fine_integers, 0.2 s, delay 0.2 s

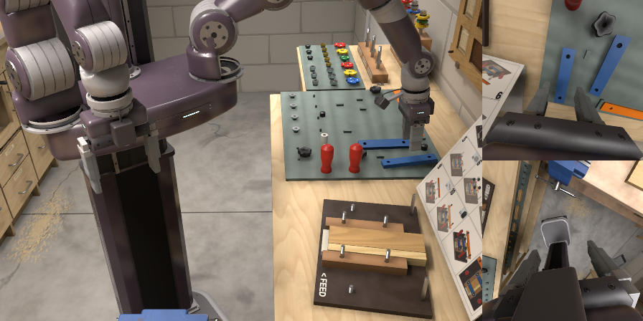R 321 -138 1162, 0 0 -100, 0 -100 0, 94. L 296 627 946, 4 7 -100, -87 50 0, 48. Base. Camera 1030 -325 1630, -73 43 -54, 53 85 -4
32128,-13818,116170,31398,1,-28,9400,29635,62659,94645,-15369,26592,692,4824,0,0,0

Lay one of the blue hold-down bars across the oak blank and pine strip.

32099,-13801,116177,31395,0,-12,9400,29536,62692,92452,-15498,26538,556,4824,-4,-2,-2
